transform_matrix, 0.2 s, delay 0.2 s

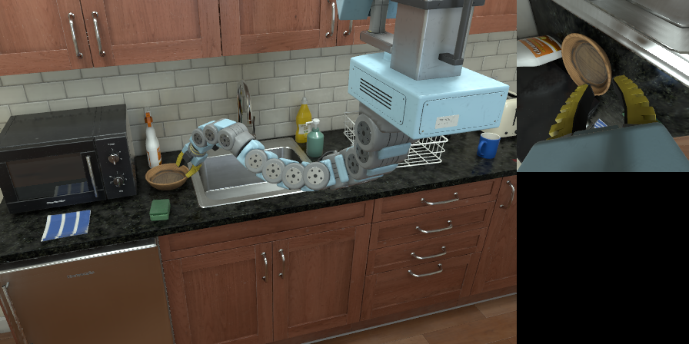R 722 487 105, 47 37 -80, -63 -50 -60, 36. Base. Camera -823 586 922, 85 -22 -48, -26 -97 -2
matrix: 0.621 -0.629 0.468 0.722 -0.784 -0.499 0.370 0.487 0.001 -0.596 -0.803 0.105; gripper: 0.036
base: 0.000 0.000 0.000

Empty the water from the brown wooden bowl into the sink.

matrix: 0.619 -0.652 0.438 0.738 -0.785 -0.514 0.345 0.492 0.000 -0.558 -0.830 0.059; gripper: 0.035
